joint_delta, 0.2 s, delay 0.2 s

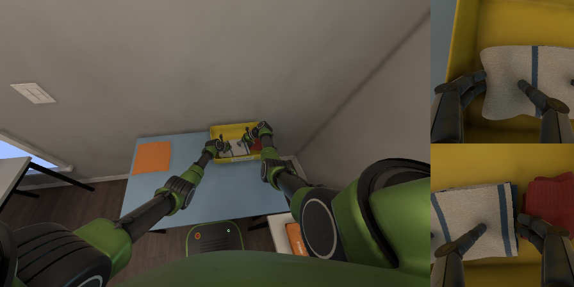R joints 17 31 45 41 -83 62, 652 -308 823, 18 0 -98, 0 -100 0, 52, tips 0 -36 145, 12 34 147, -12 34 147. L joints -31 30 44 38 -39 90, 640 -134 823, 42 -1 -91, 0 -100 1, 53, tips 0 35 146, 12 -35 147, -12 -34 147. Torso joints 718. Base. Head -8 56. Camera 106 -12 1712, 55 -8 -83, -14 -99 0

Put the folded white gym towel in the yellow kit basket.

R505503498499496496501t500500501i500500500m500500500 L503496510498493502499t500500500i500500500m500499500 B500500500
